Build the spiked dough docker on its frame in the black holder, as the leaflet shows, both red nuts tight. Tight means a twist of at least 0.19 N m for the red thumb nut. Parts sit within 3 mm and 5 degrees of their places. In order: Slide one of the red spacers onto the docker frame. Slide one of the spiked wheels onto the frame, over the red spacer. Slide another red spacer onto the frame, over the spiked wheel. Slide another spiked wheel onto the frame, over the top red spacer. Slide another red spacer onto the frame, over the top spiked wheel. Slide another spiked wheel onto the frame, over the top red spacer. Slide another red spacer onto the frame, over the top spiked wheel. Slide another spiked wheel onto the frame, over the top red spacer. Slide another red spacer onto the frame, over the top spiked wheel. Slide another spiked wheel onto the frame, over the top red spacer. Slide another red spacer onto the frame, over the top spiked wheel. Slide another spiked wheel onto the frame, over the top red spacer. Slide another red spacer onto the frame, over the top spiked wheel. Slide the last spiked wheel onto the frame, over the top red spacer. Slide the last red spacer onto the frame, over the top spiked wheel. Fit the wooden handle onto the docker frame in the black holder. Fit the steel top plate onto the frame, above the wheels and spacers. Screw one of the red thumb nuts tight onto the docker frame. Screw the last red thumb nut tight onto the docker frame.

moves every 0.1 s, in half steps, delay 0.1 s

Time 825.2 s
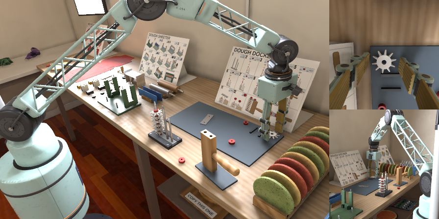C530 R590661460500600500415500447070e485522457

R500500500500500500475
hold
hold
hold
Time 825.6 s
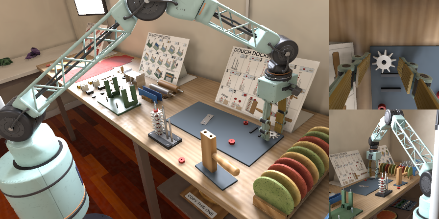C530 R590661460500600500415500447060e485522457

hold
hold
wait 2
R489480502
R473460504500498500500
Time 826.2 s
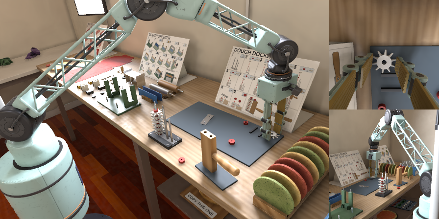C530 R590661460500600500415500447054e485522457

R447440510
R428434514499496502500
R411434515
R405436516499496504500
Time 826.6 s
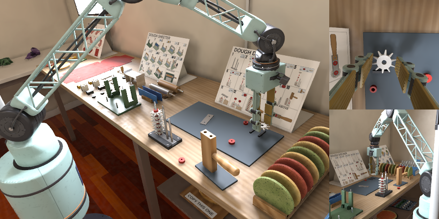C530 R578649463502600500416502445054e476509458

R403444515
R402446516501496506500
R402450516501496506500
R401450518500496507500
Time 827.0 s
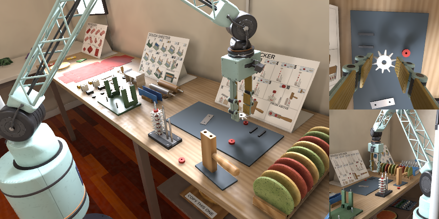C530 R557637466503600500418503443054e458490459

R400452517
R400454517500496507500
R398456516
R397458518501496506500
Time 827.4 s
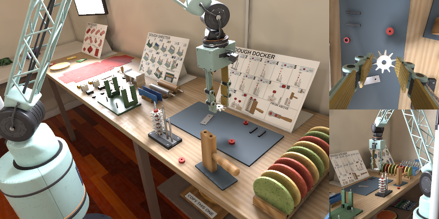C530 R536627470503600500419502441054e440476461

R397462518499496504500
R397464518
R394466518500496507500
R394468518
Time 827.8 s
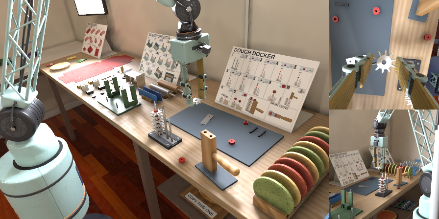C530 R514619474503600500420502439054e420465462

R394474518501496506500
R394478518
R394486518501496506500
R401496515
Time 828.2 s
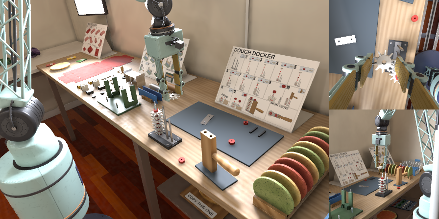C530 R491614479503600500422502437054e400457461

R421508514500498507500
R443514510
R465514505
R482510502
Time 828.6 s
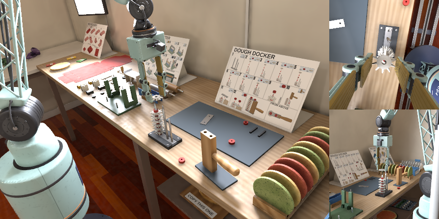C530 R476616481501600499423501436054e388453461

R492506502
hold
hold
hold
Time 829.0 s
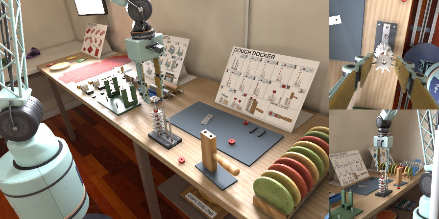C530 R474616481500600500423500436054e388453461

R500510500
R499518502501500498500
R502526501
R500528500499500497500
R500534500
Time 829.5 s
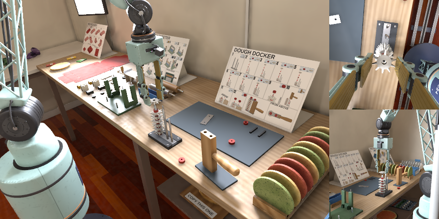C530 R474620482500600500423500436054e391454462

R499534502
R500528500
R500518500500500500514
hold
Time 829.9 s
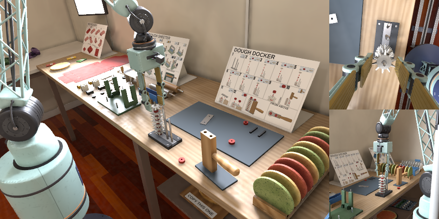C530 R474627482501600500423500436054e395455463

R500502500
hold
hold
hold
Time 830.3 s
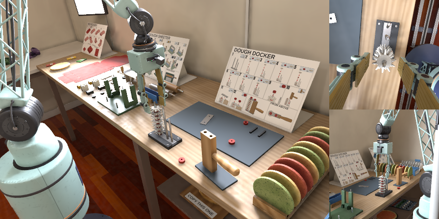C530 R474628482501600500423500436068e396456463

R500476500
R504452501500500500468
R519436501
R545442501
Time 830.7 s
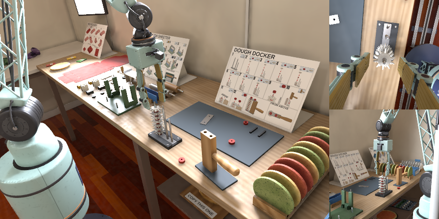C530 R474621482501600500423501436068e392454463

R574462504
R598488505
R611514507
R609530506
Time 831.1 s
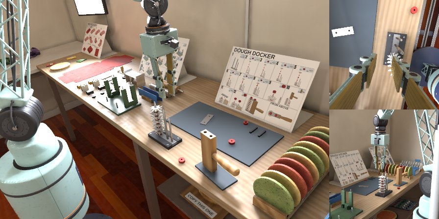C530 R491614482500600500423500436036e397456463

R606538506
R605544508
R604548507501500496500
R604550507
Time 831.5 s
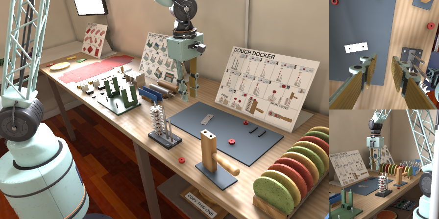C530 R513622483498600500423499436036e420465466

R602552506
R600554505
R599558503
R598558505
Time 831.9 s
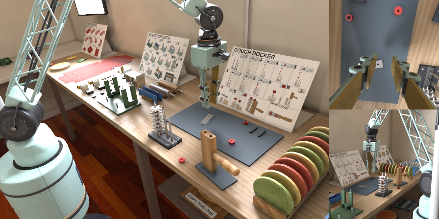C530 R535633484498600500423498436036e440477468

R598558505
R598560505
R595560506
R588556506
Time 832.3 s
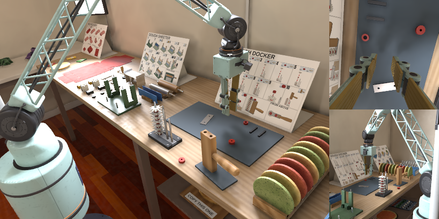C530 R555645485498600500423498436036e458492470

R572546505
R553534504
R537522503
R522512503501500496500
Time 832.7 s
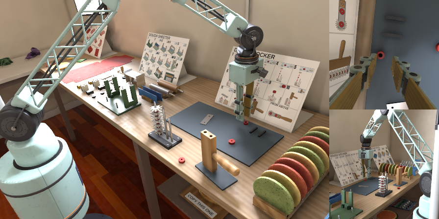C530 R569654486498600500423498436036e471505471

R510506499
R503502499
hold
hold
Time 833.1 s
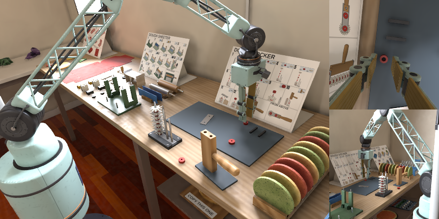C530 R571655486500600500423500436036e473507471

R500516500
R500532500
R500536500
R500522500
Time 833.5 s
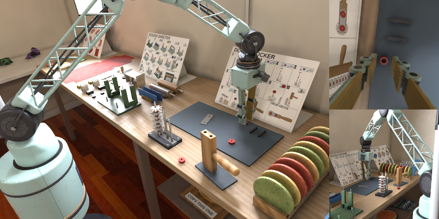C530 R571659486500600500423500436036e474508471

R500508500
hold
R500500500
R500502500500500500476
hold
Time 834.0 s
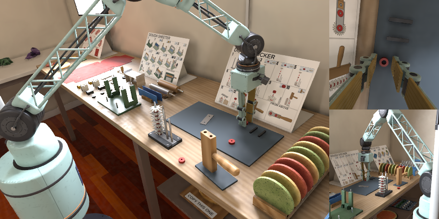C530 R571661486500600500423500436036e475510471

hold
hold
hold
hold
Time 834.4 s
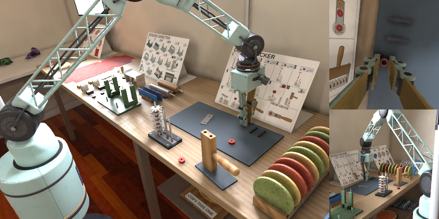C530 R571661486500600500423500436020e475510471

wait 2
R483484501
R462466499
R436444495
R418436496500500500500
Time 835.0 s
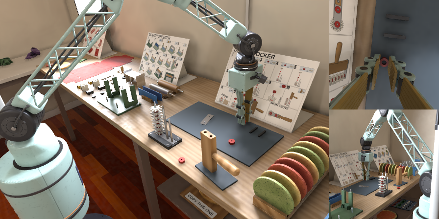C530 R567658486500600500423500436020e471506471

R407432495
R405434494
R405438494
R404438496
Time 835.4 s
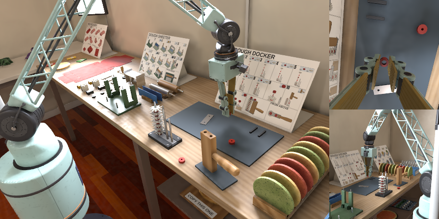C530 R549645485503600500423503436020e454488469

R404440496
R402440495
R401444494
R398446494
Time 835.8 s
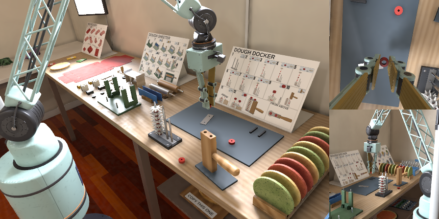C530 R528632484503600500423503436020e435473468

R398448494
R398450494
R398456494
R394460494
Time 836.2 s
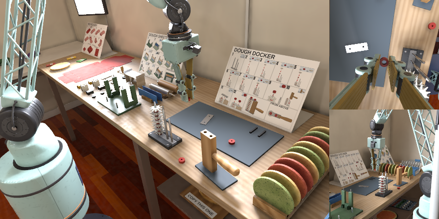C530 R506621483503600500423503436020e413462465

R394470494
R398482494
R418498496
R437508497
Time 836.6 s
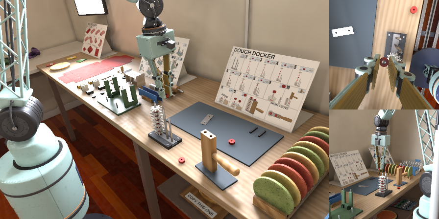C530 R484614482503600500423502436020e393454462

R462514499
R481510499
R493506500
hold
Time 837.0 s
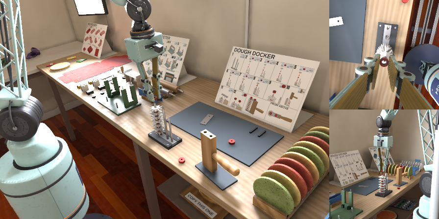C530 R474616482501600500423501436020e388453461

hold
hold
R500512500
R500522500497500501500
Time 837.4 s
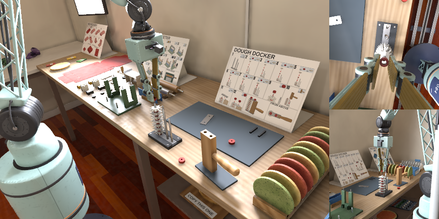C530 R474617481500600500423500436020e388453461

R502532501
R499532502
R500530500
R500522500501500498514
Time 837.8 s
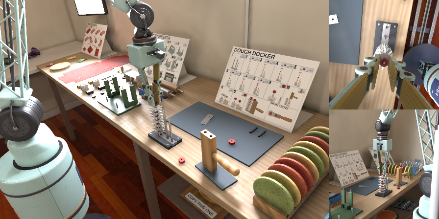C530 R474623482500600498423499436020e393455463

hold
hold
R500500500500500500500
hold
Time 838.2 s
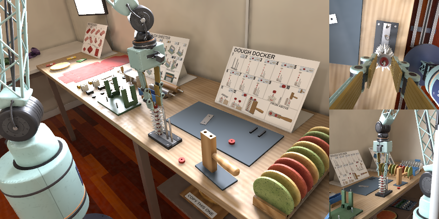C530 R474625482500600499423499436034e395455463

hold
hold
R506478494500500500508
R513458484
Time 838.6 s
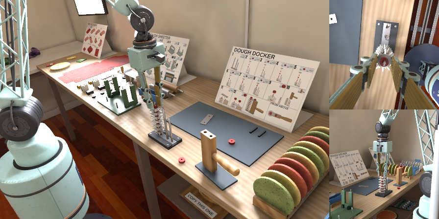C530 R474625482500600499423499436034e395455463

R530448462500504500500
R550456440500506500500
R564470422500506500500
R568482416500506500500
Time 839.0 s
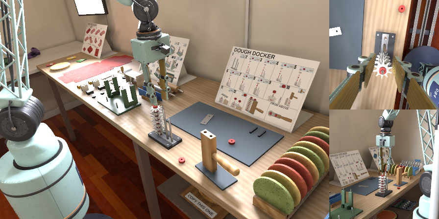C530 R482615472500600500421500438042e392454460

R571496415499506502500
R571502412497506501500
R571508412497506498500
R571510412495506497500
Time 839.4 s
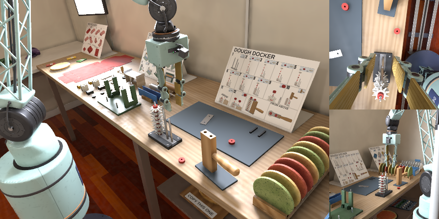C530 R496614454499600502419500442042e402457453

R569514414495506497500
R568518416497506498500
R567518417
R564520422495504497500
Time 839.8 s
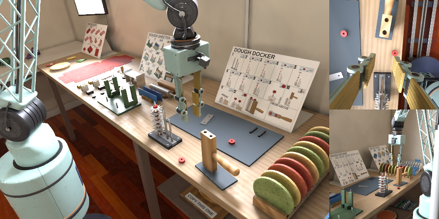C530 R511616436499600502417500445042e415462446

R549518437495504497500
R537514452
R524508471
R514506483
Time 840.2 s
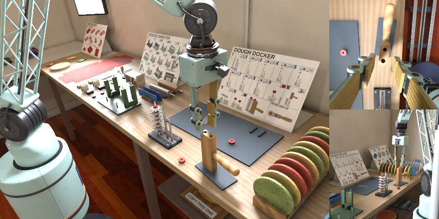C530 R521620423499600501415500447042e425468439

R506502492
hold
hold
hold
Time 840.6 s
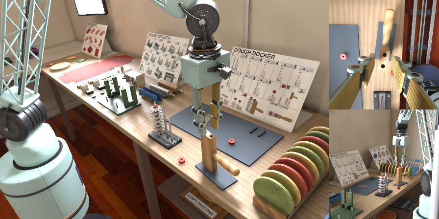C530 R522620422500600500416500447042e426468438

R502522501
R502542501500502500500
R503556499
R498554499
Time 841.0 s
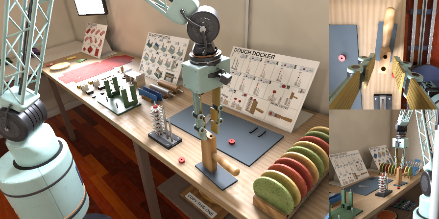C530 R522626422500600500415500447042e429470438

R498542499
R500524500
R500510500
hold
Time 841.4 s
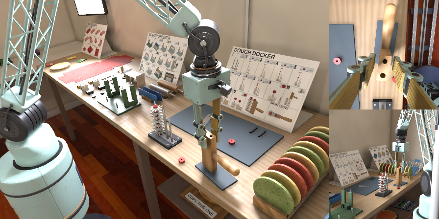C530 R522633422500600500415500447042e433473437

hold
R500498500501500498472
R500500500
R500502500500500500500
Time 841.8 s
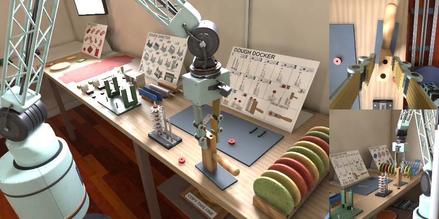C530 R522634422500600500415500447036e433473437

R500502500
hold
hold
hold
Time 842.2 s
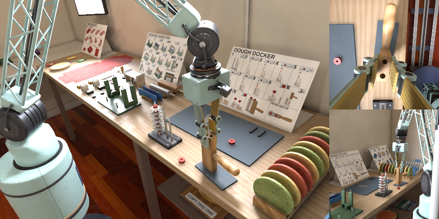C530 R522634422500600500415500447024e433473437

hold
R500478500
R499452502
R497424505
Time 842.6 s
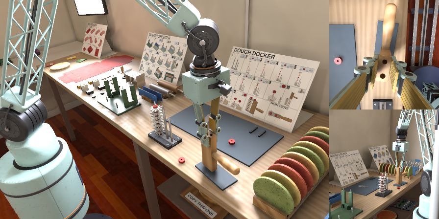C530 R522631422500600500415500447024e432472437

R493410510500498500500
R477408528500496500500
R462414547500494500500
R452424561499494502500
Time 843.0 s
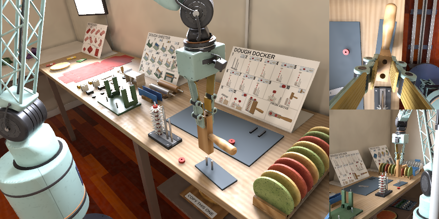C530 R519613426501600500416501446024e421466440

R444430569501494503500
R441438574502492504500
R437442576502492504500
R438450579502492504500
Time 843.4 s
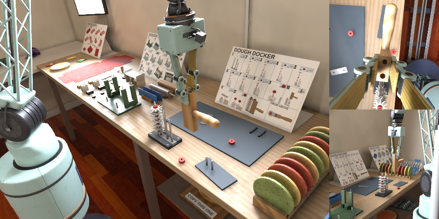C530 R507598441502600499419501441024e404458448

R437454580502492504500
R435462579502494504500
R438472579503494502500
R448486564505494503500
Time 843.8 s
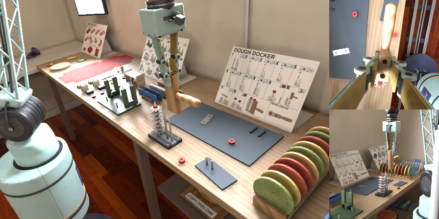C530 R493589458502600498422500438024e388453453

R461498548
R476506529
R486508517
hold
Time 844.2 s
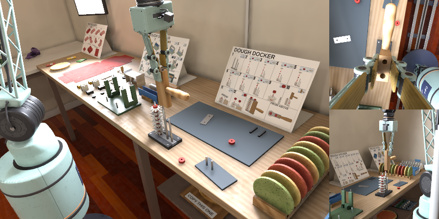C530 R486589467501600500423500436024e380451456

hold
R500500500
hold
hold
R500508500
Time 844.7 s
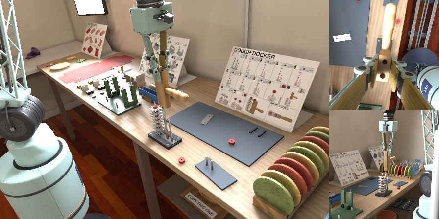C530 R486589467500600500423500436024e381451456

R499518502500498500500
R499526502
R500530500
R500538500
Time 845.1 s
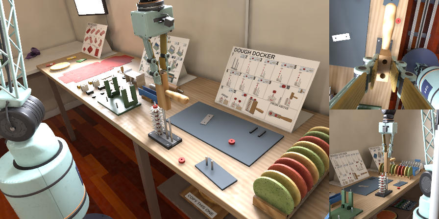C530 R485593468500600500424500435024e383452456

R500544500
R500546500
R500548500
R500560500
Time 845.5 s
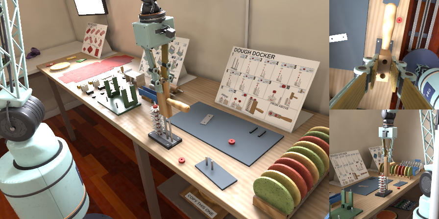C530 R486602468500600500424500435024e387453456

R498574499
R498586499
R500590500
R499580502
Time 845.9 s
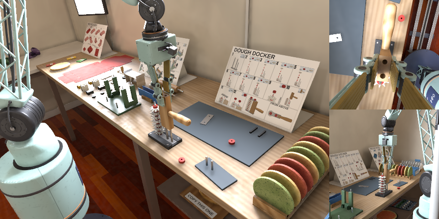C530 R486617468500600500424500435024e397456457

R499562502
R497540501
R498524499500500500513
R498510499
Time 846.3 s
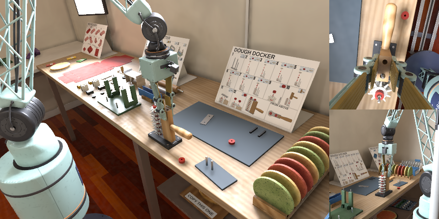C530 R486632468500600500424500435024e407459459

hold
hold
hold
hold
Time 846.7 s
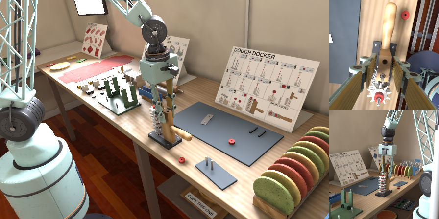C530 R485633468500600500424500435037e408460459

hold
hold
R502478501500504500507
R502454501500510500500
R503432502500522500500
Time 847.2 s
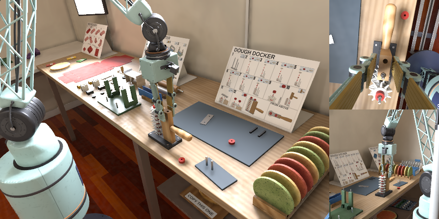C530 R486630468500600500422500437041e407459459

R510426507500532500500
R519424515502536501500
R528436523502534501500
R543468533501534503500
